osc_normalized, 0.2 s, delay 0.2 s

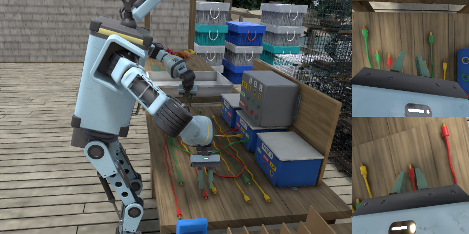R 344 -424 49, -2 -51 -86, -100 2 1, 27. L 419 411 112, 13 45 -88, 97 -26 1, 30. Base. Camera 72 -1358 738, 14 91 -38, 99 -14 3

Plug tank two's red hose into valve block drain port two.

[0.000, 0.000, 0.000, 0.000, 0.000, 0.000, 0.51, -0.002, -0.179, 0.000, -0.001, -0.015, -0.056, 0.35, 0.000, 0.000, 0.000]
